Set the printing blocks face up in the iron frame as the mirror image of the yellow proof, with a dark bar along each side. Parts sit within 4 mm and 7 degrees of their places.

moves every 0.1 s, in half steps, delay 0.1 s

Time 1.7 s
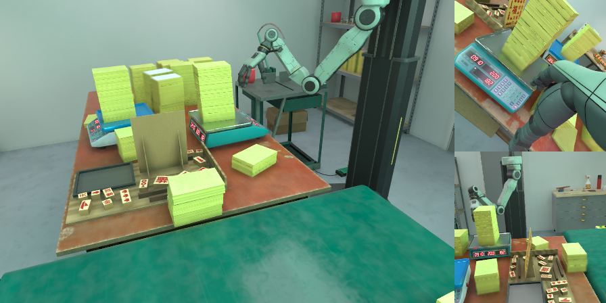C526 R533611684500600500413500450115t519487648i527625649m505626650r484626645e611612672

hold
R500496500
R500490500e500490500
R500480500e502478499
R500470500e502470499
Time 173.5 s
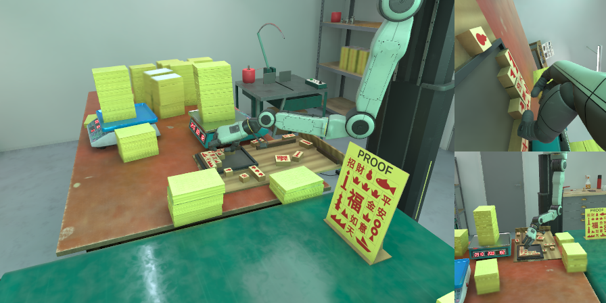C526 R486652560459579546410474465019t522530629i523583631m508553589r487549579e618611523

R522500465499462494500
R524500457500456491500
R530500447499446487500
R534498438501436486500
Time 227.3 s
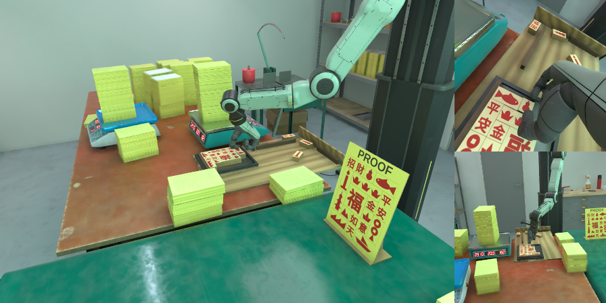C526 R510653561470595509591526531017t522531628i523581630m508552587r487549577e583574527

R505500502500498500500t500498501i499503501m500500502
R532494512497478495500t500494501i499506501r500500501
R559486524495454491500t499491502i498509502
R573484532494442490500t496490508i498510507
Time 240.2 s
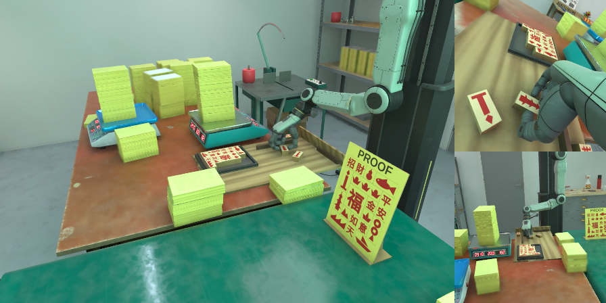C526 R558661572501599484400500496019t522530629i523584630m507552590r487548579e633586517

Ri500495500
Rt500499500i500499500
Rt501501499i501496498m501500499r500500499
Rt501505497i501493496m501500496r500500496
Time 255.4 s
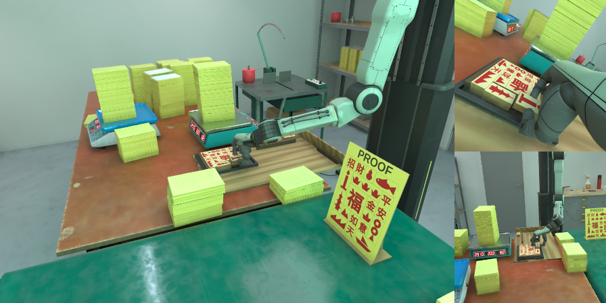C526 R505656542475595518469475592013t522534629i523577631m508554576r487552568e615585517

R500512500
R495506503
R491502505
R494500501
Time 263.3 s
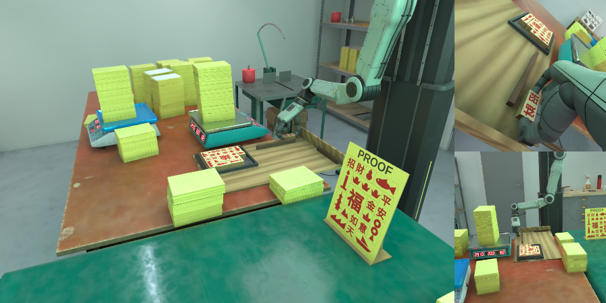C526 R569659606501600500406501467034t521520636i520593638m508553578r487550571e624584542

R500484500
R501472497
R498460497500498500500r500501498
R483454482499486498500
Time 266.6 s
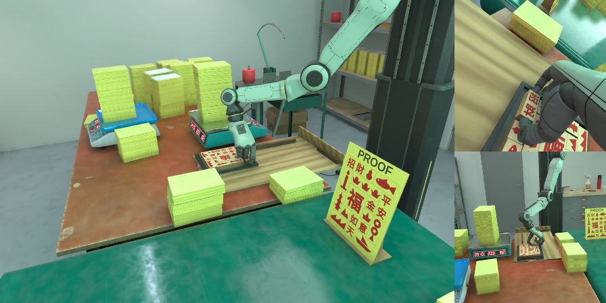C526 R514657550497598521533521408034t521520636i520593637m508554576r487552567e577569538

Rt500510499i502489498
Rt500503500i501496499
R500502500t500500501i500500501
Rt499499502i499500502
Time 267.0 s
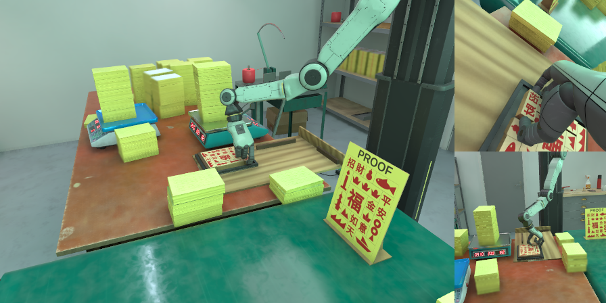C526 R513657550497598521533521408035t521520636i521594637m508554576r487552567e576568538

Rt499499503i499501503
Rt499500503i499501503
Rt499498506i499503506
Rt499498507i499505508
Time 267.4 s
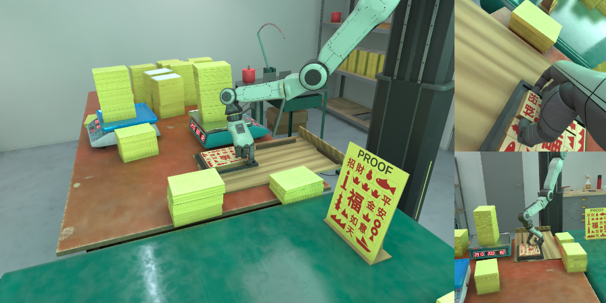C526 R513656550497598521533521408037t520518638i520594640m508554576r487552567e576568538

Rt500500505i500506507
Rt499501502i499507505
Rt498503500i499508503
R500514500t497503499i498509502
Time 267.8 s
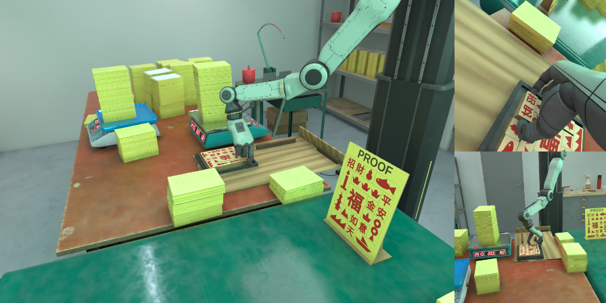C526 R512655550497598521533520408037t520518645i521594648m508554576r487552567e576568538

R502512499t497501498i498510500
R502508499t501498499i498511500
R502500499t502496504i499505501m500499513r500497512
R501478497t503500504i500499500m500499511r500497510
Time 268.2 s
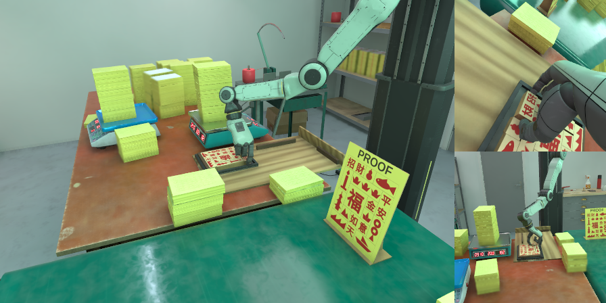C526 R512655550497598520534520408036t517519643i520595649m508554576r487552567e576568538

R503462496t502496501i499505497m499500511r500498510
R502470499
Rt500495499i499504498m500500502
Rt500498500
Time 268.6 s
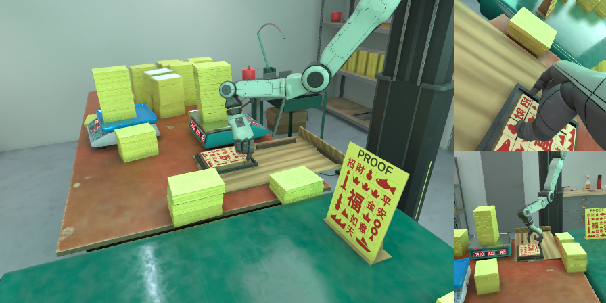C526 R513649550497598521533521408042t520515646i519599647m508553589r487548579e579570537

Rt498500500i500499500
Rt499500500
Rt498500500
R516498500500504500500t500496503i500504504
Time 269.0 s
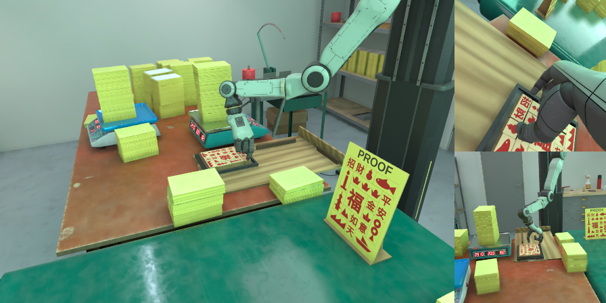C526 R512649550497598521533521408044t519513646i519600647m508553590r487548580e579570537

R543494499499510503500t503494503i501505504
R565492498500514504500t502496502
R579490497500516504500t500498500
R585492496501516506500
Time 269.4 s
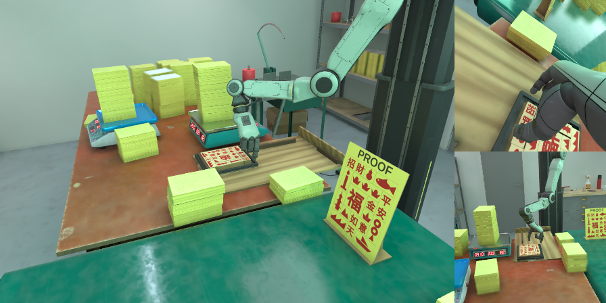C526 R520648550497598521527521406052t521508649i520605650m508553590r487548580e589576535

R589494496501518506500t499500500
R599494497501520506500
R608494497501522506500
R614494495501524506500
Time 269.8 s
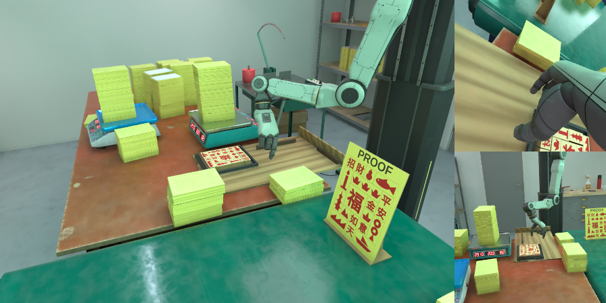C526 R540646549494597522512523403052t519507649i520605650m508553590r487548580e612584528

R619496495501524506500
R622498496504526507500
R623500495504526507500
R616500494503524505500
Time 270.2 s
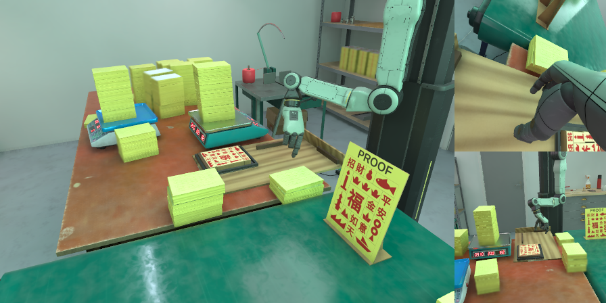C526 R566644548492597525492524403052t519508649i520605650m508553590r487548580e637586515

R603502495505520504500
R594504496506518503500
R580504496505518502500
R568504499504514503500
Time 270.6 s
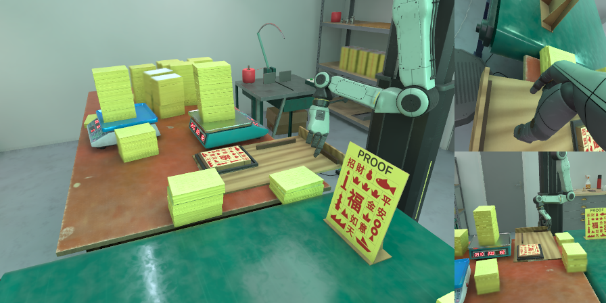C526 R589644547492596528476525406052t519508649i520605650m508553589r487548580e651582495

R562504500504512503500
R561504498503512501500
R558504497504512500500
R554504497504512500500
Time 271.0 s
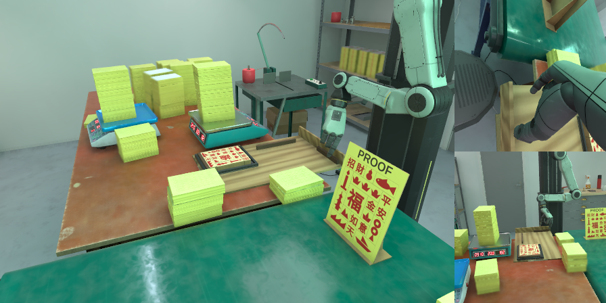C526 R604645547492595530465526410052t519508649i520605650m508553589r487548580e648577480

R546504497503510501500
R534504499503508501500
R521504500
R510502501
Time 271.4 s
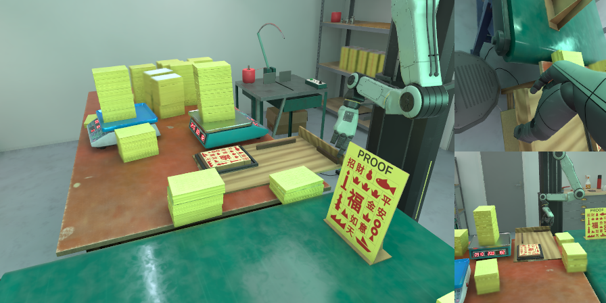C526 R614646546493594533458527413052t519508649i520605650m508553590r487548580e638575471

hold
hold
hold
R500518496
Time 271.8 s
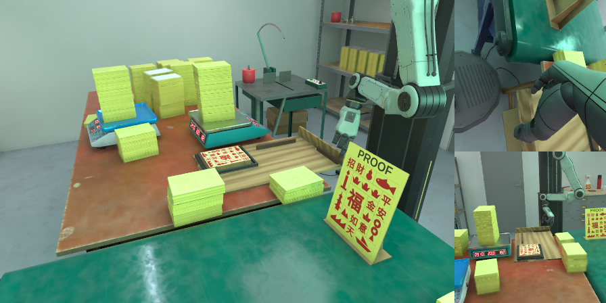C526 R615646546493594533458528414052t519508649i520605650m508553589r487548580e637574471

R502534492
R502534495
R501526497
R500518500
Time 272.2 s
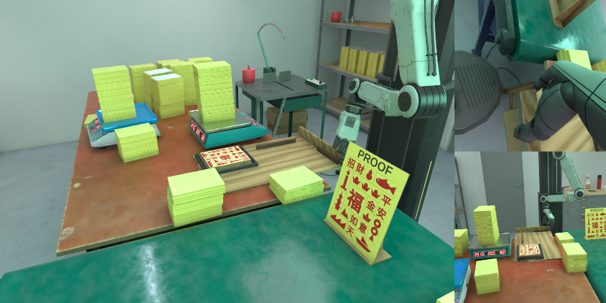C526 R615652545493594533458528414052t519508649i520605650m508553589r487548580e637574471

R499512503
R496506509
R494502517
R491500525
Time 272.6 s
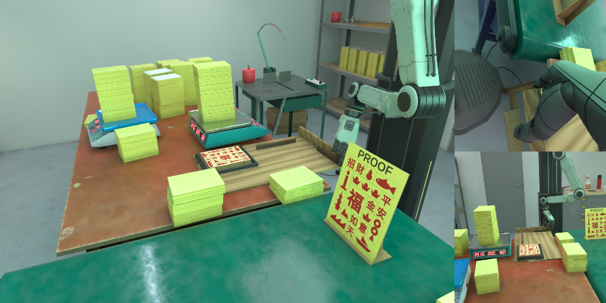C526 R615655546493594534458528414052t519508649i520605650m508553589r487548580e637575472

R490500531
R491500528
R494500515
hold
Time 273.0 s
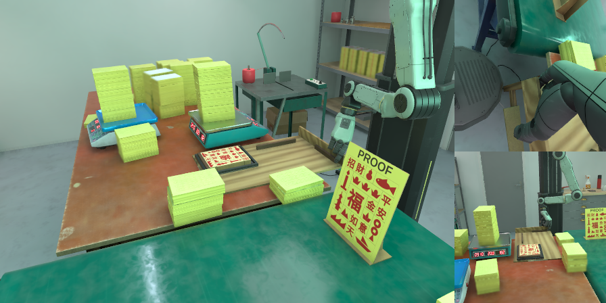C526 R613655552494594533458528414052t519508649i520605650m508553589r487548580e638578478

hold
hold
hold
R496498505504502495500
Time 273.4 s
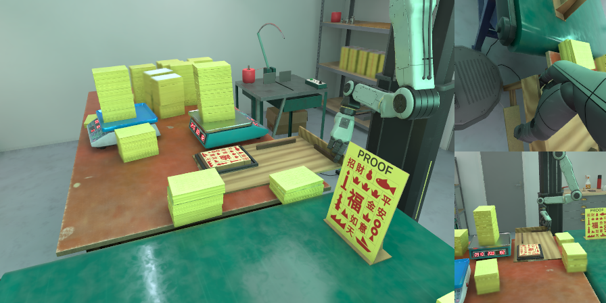C526 R613655553493594533458528414052t519508649i520605650m508553589r487548580e638578478

R493496508509502491500
R491494509509502488500
R491494512511504487500
R487494514514506483500
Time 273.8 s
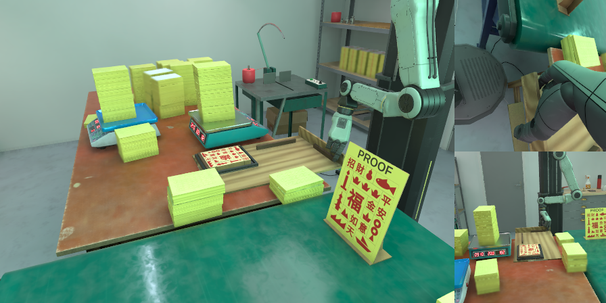C526 R612654554500592538459535416052t519508649i520605651m508553589r487548580e643578479

R486494517515506482500
R487494526510502490500
R486496533
R487500535
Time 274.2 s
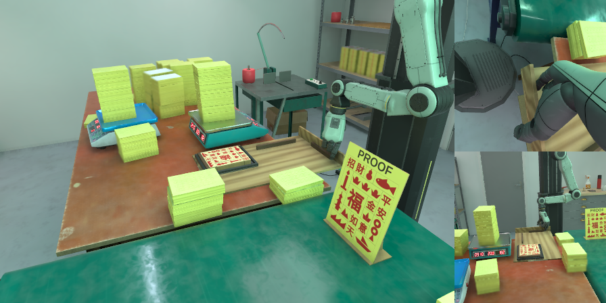C526 R609652559512588546461547421052t519508649i520605651m508553589r487548580e650578483

R487500535
R489500534
R490500535
R490500535
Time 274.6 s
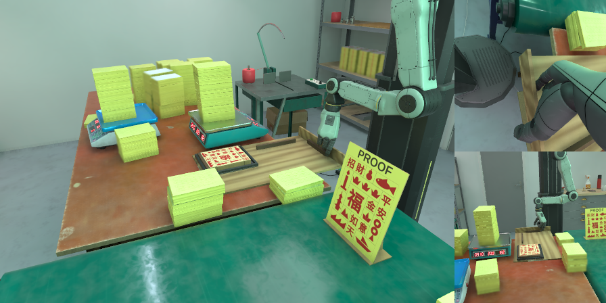C526 R607652567511588546461547421052t519508649i520605651m508553589r487548580e646581490

R489500534
R486500533
R487500535
R489500534
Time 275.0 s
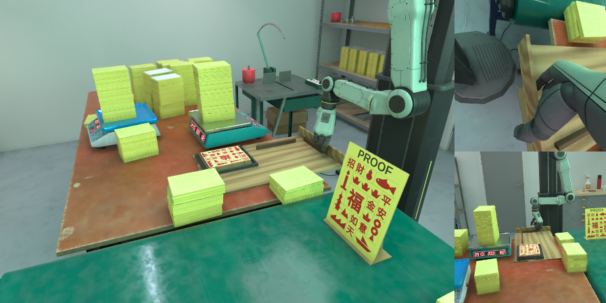C526 R604652574511588546461547421052t519508649i520605651m508553589r487548580e642584497

R489500534
R487498535
R489500534
R489500534
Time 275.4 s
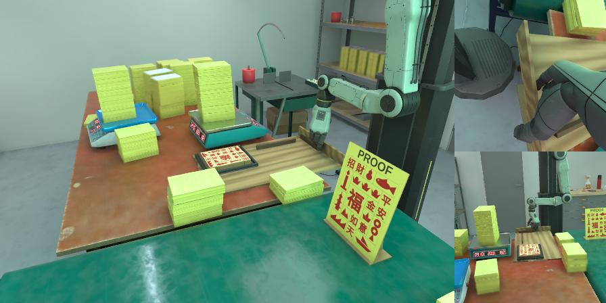C526 R601652582511588546461547421052t519508649i520605651m508553589r487548580e638585504

R489500534
R487498535
R487498535
R490500531
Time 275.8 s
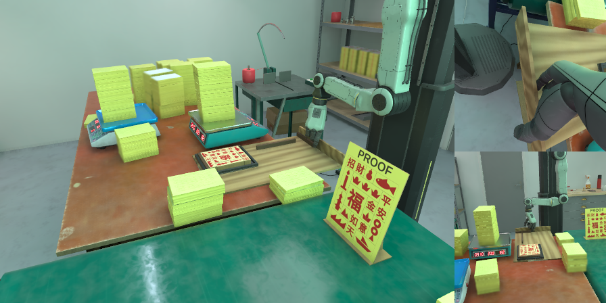C526 R599652590511588546461547421052t519508649i520605651m508553589r487548580e635586511

R491500525
R493500520
R496500514
R498498508
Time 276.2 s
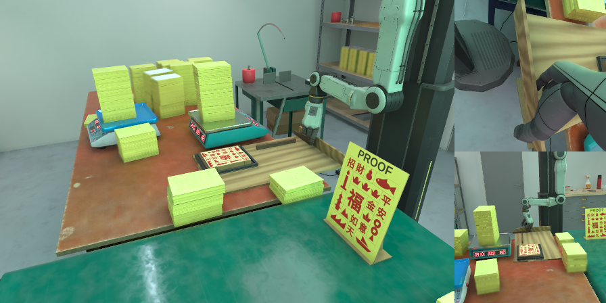C526 R597652596511588546461547421052t519508649i520605651m508553589r487548580e632586517

hold
R503498496i499500499
R502492492
R502470495
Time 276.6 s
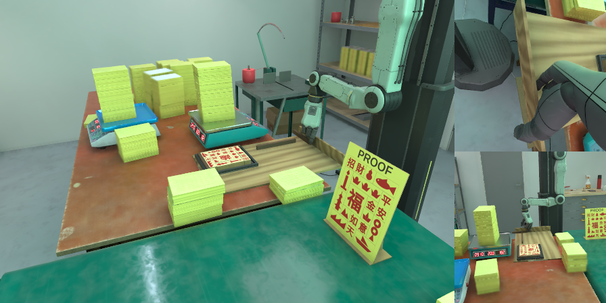C526 R597652596511588546461547421052t519508649i520605650m508553589r487548580e632586518

R502452499
R500466500
hold
hold
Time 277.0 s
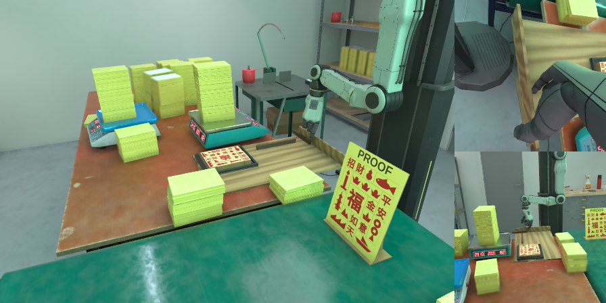C526 R597645596511588546461547421052t519508649i519605650m508553589r487548580e632586517

hold
R500488500
R497478504498504501500t500502500i500497500
R487482526491518508500t500504499i500493495
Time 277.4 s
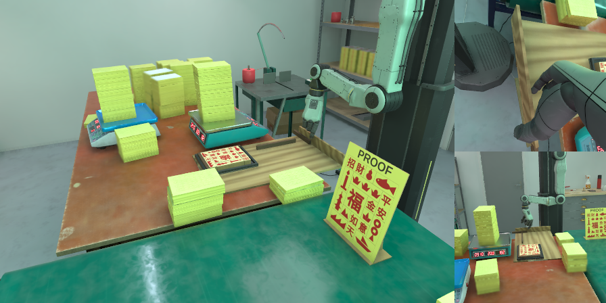C526 R597644596511588546461547421052t519508649i519605650m508553589r487548580e632586517

R475492549484532516500t500507493i501491489
R465510565480544522500t501510485i502491485
R463524573479550528500t503510482i503492486
R464528575483552530500t502508487i502491492
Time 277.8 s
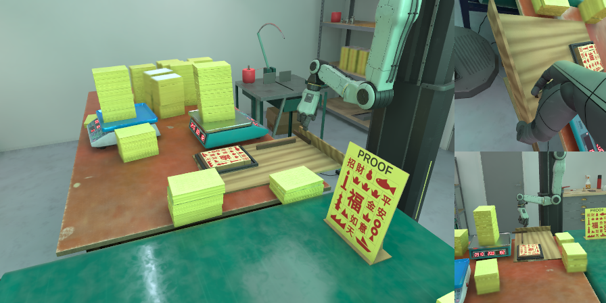C526 R592643604511593534439533428037t520517641i520593638m508553589r487548580e628586529

R464526571485552531500t501508494i501491497
R469524559491546528500t500509499i501490500
R476520548496538525500t500508500i501495500
R483514535499528519500i500495500
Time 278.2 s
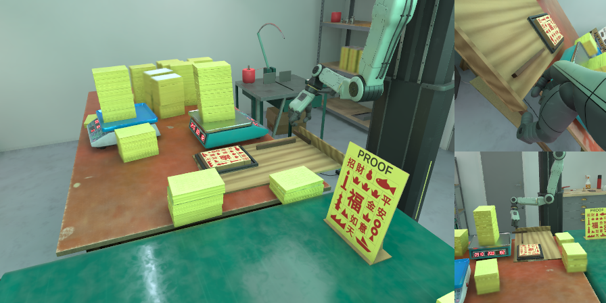C526 R584649619500598520411509454020t522528629i523582631m508553589r487548580e626584542

R488510520500518512500t500505500i500497500
R495506507t500497499i500498499
Rt501501498i501494498m500500498r500500498
Rt501500500i500499500m499500500r500501500
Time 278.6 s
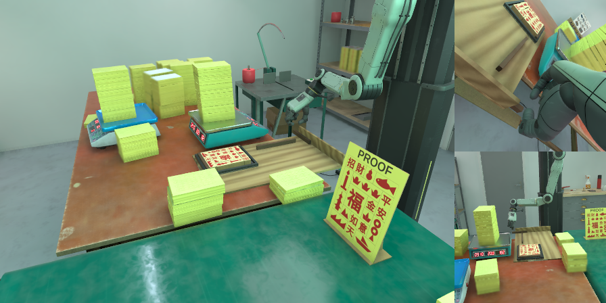C526 R581651625493598519405500468012t522534629i523577630m508553589r487548580e627583544

Rt500503501m500500501r500500501
R500504500t500501500i500501500m500500501r500500501
R499518494t500505498i501496498m500500498r500500498
R499532489t500502500i500501500m500500501r500500499
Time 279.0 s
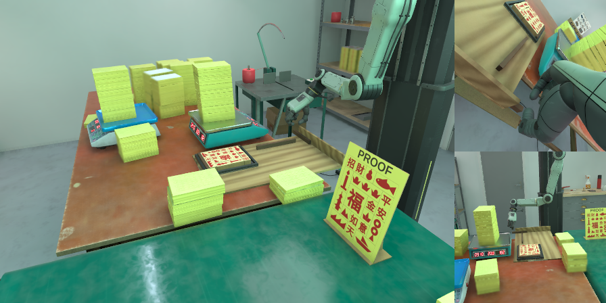C526 R581652625493598519405500468011t523534629i524576630m508552589r487548580e627583544

R500536491t500502500i500499500m500500499
R501534497t499499501i499503501m500500501r500500501
R502526499r500500501
R500518500
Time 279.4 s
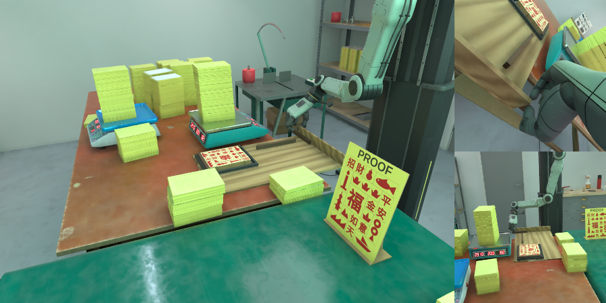C526 R580659623493598519405500468007t523537628i524575630m508552589r487548579e627583544

R500510500
R500506500
hold
Rt500502500i500499500
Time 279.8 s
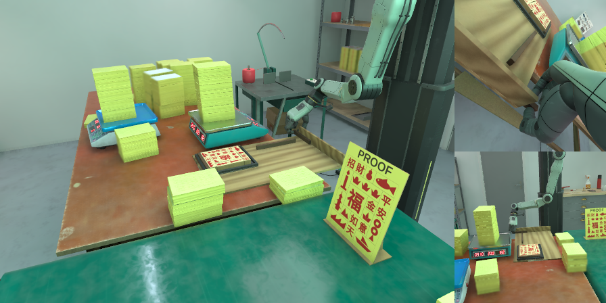C526 R580662623493598519405500468009t522536629i523576630m508552589r487548580e627583545

Rt500505500i500496500
hold
Ri500496500
Ri500495500
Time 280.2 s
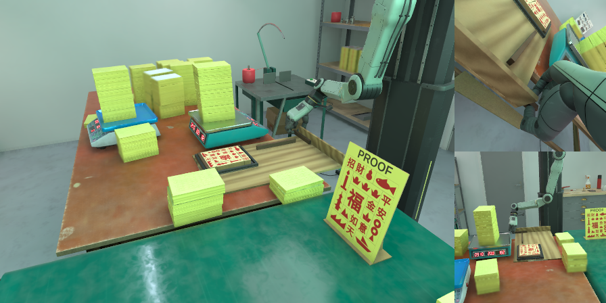C526 R580662623493598520405500468004t522540629i524574630m508552589r487548580e627583545

Rt500502500
Rt500503500i500495500
Rt500500499i500499499
Rt501504497i501496497m500500498r500500498
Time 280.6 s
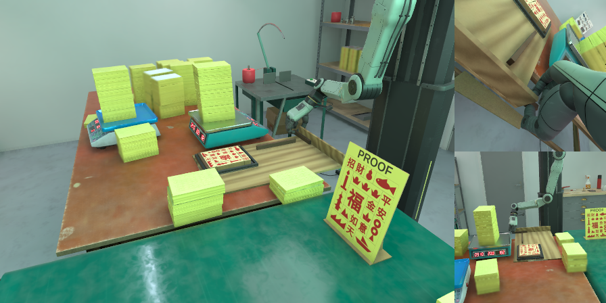C526 R580662623493598520405500468000t522542629i524570631m508552589r487548580e627583545

Rt501508495i501492495m500500496r500500496
Rt501509496
Ri502491496m500500496r500500496
Rm500500496r500500497
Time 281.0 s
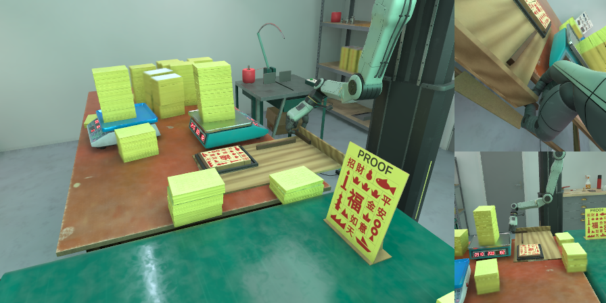C526 R580662623493598520405500468000t522543628i524569630m508552586r487548576e627583545

Rt501509496m500500496r500500497
Rm500500496r500501497
hold
R499496498m500500496r500501497
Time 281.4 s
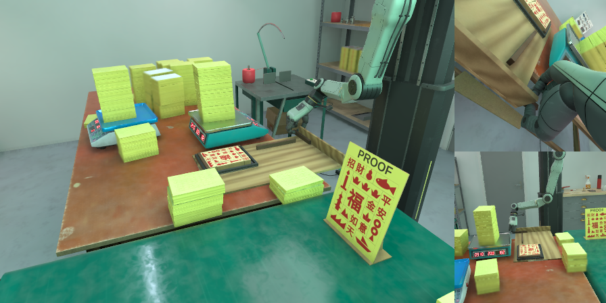C526 R580662623493598520405500468000t523543628i525569630m508553581r487549572e627583545

R497488499
R495478498i501491495m500501497r500501497
R491470496
R490462494
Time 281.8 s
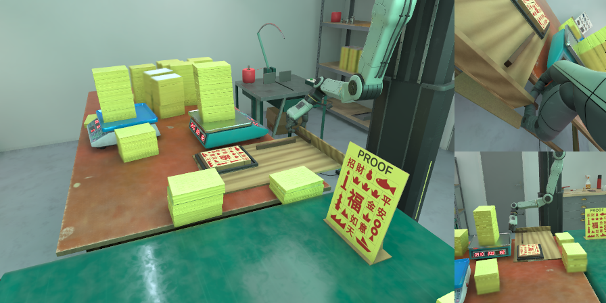C526 R580659623493598520405500468000t522543628i525569630m508553577r487550569e627583544

R490460494r500501499
R492476498
hold
hold
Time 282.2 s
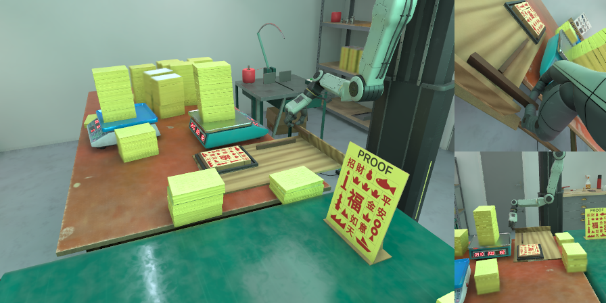C526 R578652622494598520405500468000t522543628i524569630m508554576r487551567e627584542

hold
R483498478
R463498450
R450500432
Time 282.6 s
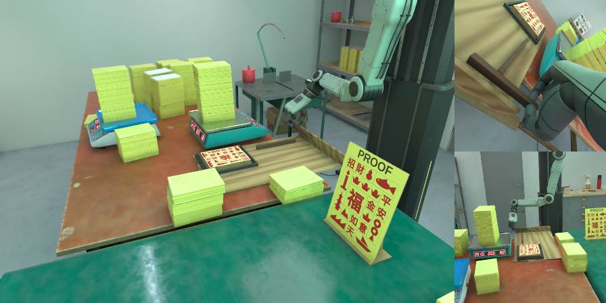C526 R576652620493598519405500468000t522543628i524569630m508554576r487551567e626584541

R443498427
R441498423501500502500
R441500423
R441500423
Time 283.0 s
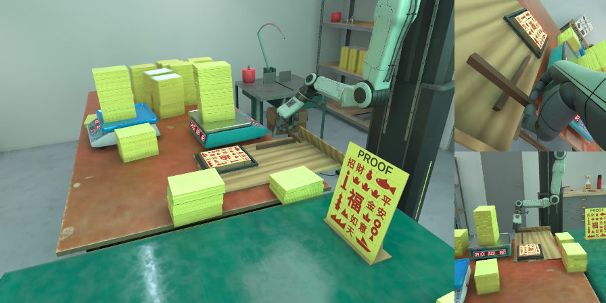C526 R564652604494598520405501468000t522543628i524569630m508554576r487551567e627586529

R440500421
R440500421
R441500423
R443504427
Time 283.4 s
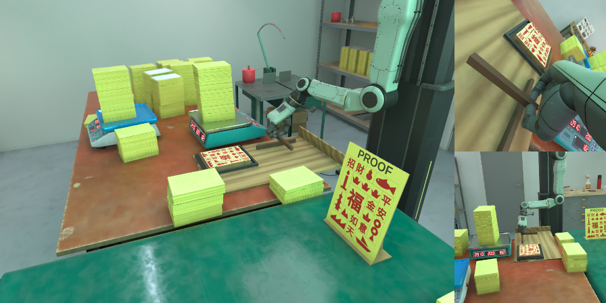C526 R550652587494598520405501468000t522543628i524569630m508554576r487551567e630586520

R447510434
R468524459
R489536485
R499536498
